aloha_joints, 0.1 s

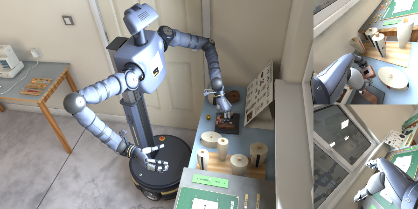R joints 25 115 -87 124 99 64 69, 381 -480 460, 83 55 -9, 56 -82 12, 96, tips 15 -12 123, 21 106 124, 4 106 125, -13 107 122, -28 104 102. L joints 52 42 -87 103 38 -40 48, 480 73 180, -10 -16 -98, -86 51 0, 34, tips 16 -22 124, 24 -71 125, 6 -71 125, -10 -43 56, -22 -42 51. Torso joints 765. Base. Camera 831 -1106 1477, -42 61 -68, 88 44 -15
[0.911, 0.732, -1.519, 1.795, 0.664, -0.703, 0.838, 0.35, 0.016, -0.022, 0.124, 0.024, -0.071, 0.125, 0.006, -0.071, 0.125, -0.010, -0.043, 0.056, -0.022, -0.042, 0.051, 0.429, 2.000, -1.526, 2.159, 1.729, 1.119, 1.211, 1.00, 0.015, -0.012, 0.123, 0.021, 0.106, 0.124, 0.004, 0.106, 0.125, -0.013, 0.107, 0.122, -0.028, 0.104, 0.102, 0.765, 0.000, 0.000, 0.000]

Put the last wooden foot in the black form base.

[0.757, 0.738, -1.393, 1.893, 0.374, -0.917, 1.185, 0.20, 0.018, -0.053, 0.114, 0.022, -0.055, 0.121, 0.006, -0.056, 0.120, -0.010, -0.043, 0.056, -0.021, -0.041, 0.051, 0.429, 2.001, -1.528, 2.159, 1.728, 1.121, 1.212, 1.00, 0.015, -0.012, 0.123, 0.021, 0.106, 0.124, 0.004, 0.106, 0.125, -0.013, 0.107, 0.122, -0.028, 0.104, 0.102, 0.765, 0.000, 0.000, 0.000]
